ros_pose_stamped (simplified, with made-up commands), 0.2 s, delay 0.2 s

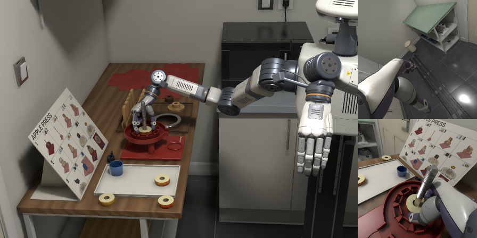R 38 -749 100, 32 25 -91, 67 -74 4, 34, tips 15 13 124, 15 79 125, 6 45 63, -10 42 56, -22 41 51. L 621 -71 417, 0 0 -100, -100 0 0, 96, tips 15 12 123, 21 -106 124, 4 -106 125, -13 -107 122, -28 -104 102. Base. Camera 1675 -29 1059, -84 -29 -46, -31 95 -4
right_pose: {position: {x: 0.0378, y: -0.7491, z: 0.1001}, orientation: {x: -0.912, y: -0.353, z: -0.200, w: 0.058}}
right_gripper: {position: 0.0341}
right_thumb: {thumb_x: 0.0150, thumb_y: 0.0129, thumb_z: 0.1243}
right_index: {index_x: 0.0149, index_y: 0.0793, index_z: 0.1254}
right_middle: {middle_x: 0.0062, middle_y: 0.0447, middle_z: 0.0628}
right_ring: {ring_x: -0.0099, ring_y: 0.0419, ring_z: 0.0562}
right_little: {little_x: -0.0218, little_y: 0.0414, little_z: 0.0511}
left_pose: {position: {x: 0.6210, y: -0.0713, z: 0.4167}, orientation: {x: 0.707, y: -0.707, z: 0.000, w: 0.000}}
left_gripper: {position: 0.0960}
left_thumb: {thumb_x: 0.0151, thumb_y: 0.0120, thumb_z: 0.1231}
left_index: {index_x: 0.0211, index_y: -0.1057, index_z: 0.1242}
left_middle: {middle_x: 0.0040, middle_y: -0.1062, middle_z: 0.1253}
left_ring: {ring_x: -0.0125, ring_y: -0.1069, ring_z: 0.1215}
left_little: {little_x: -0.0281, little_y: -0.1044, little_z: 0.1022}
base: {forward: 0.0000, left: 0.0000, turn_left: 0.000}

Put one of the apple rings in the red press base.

right_pose: {position: {x: 0.0377, y: -0.7491, z: 0.1004}, orientation: {x: -0.912, y: -0.353, z: -0.200, w: 0.057}}
right_gripper: {position: 0.0424}
right_thumb: {thumb_x: 0.0156, thumb_y: 0.0071, thumb_z: 0.1243}
right_index: {index_x: 0.0149, index_y: 0.0836, index_z: 0.1253}
right_middle: {middle_x: 0.0062, middle_y: 0.0442, middle_z: 0.0634}
right_ring: {ring_x: -0.0104, ring_y: 0.0414, ring_z: 0.0568}
right_little: {little_x: -0.0211, little_y: 0.0406, little_z: 0.0517}
left_pose: {position: {x: 0.6210, y: -0.0712, z: 0.4168}, orientation: {x: 0.707, y: -0.707, z: 0.000, w: 0.000}}
